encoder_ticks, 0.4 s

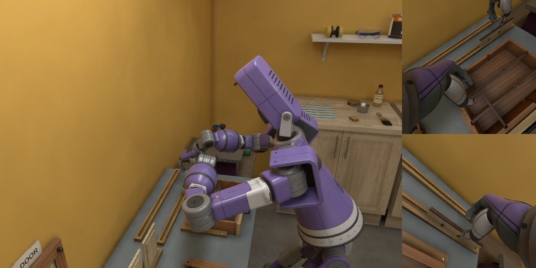R joints 55 47 -31 108 29 -79 31, 545 -284 101, 1 -16 -99, 100 0 1, 28, tips 15 25 124, 24 68 125, 6 68 125, -10 40 66. L joints 98 30 -85 119 -115 80 -97, 381 -25 128, -44 -15 -89, -89 20 41, 28, tips 15 -25 124, 24 -69 126, 6 -68 125, -10 -40 66. Torso joints 443. Base. Camera 122 1157 1005, 21 -88 -42, -97 -23 -1
2672,2586,1697,3275,2381,1147,2401,28,15,25,124,24,68,125,6,68,125,-10,40,66,3162,2391,1080,3399,745,2954,941,28,15,-25,124,24,-69,126,6,-68,125,-10,-40,66,443,0,0,2048

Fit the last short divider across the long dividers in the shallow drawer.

2671,2580,1689,3280,2364,1135,2409,28,15,26,124,24,69,126,7,68,125,-10,40,66,2988,2750,1223,3402,965,2559,630,29,15,-25,124,24,-69,125,6,-68,125,-10,-40,66,444,0,0,2048
